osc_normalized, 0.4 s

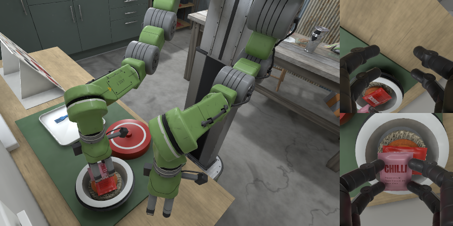R 599 68 132, 0 0 -100, 22 97 0, 30, tips 18 -22 146, 18 24 146, -18 23 146, -18 -25 146. L 537 265 169, 0 -1 -100, 81 59 -1, 44, tips 18 30 147, 18 -30 147, -18 -30 146, -18 30 146. Base. Camera 732 413 691, -57 -47 -68, -70 70 11

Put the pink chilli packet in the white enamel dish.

[-0.043, -0.558, 0.034, -0.002, 0.007, 0.128, 0.76, 0.000, 0.000, 0.000, 0.000, 0.000, 0.000, 0.000, 0.000, 0.000, 0.000, 0.000, 0.000, -0.001, -0.003, 0.001, 0.000, 0.000, 0.000, 0.30, 0.000, 0.000, 0.000, 0.000, 0.000, 0.000, 0.000, 0.000, 0.000, 0.000, 0.000, 0.000, 0.000, 0.000, 0.000]
